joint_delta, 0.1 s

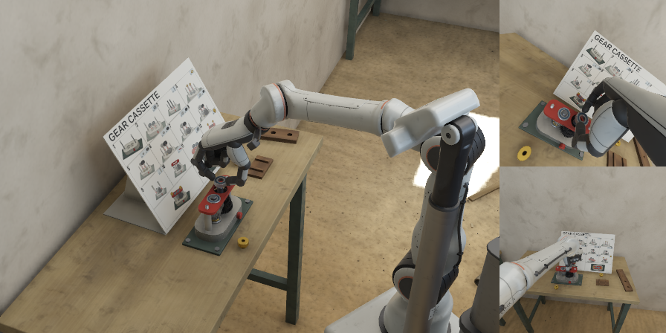R joints -18 -7 109 5 48 -35, 547 234 124, -1 7 -100, 85 53 3, 14, tips 24 40 155, 25 90 157, 9 63 92, -15 60 82, -31 58 74. Torso joints 325. Base. Camera -624 947 1246, 65 -44 -62, -57 -82 -1

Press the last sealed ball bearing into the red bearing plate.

R501499511522488493486t501504498i501496498m500500500r500500500l501500500 B500500500
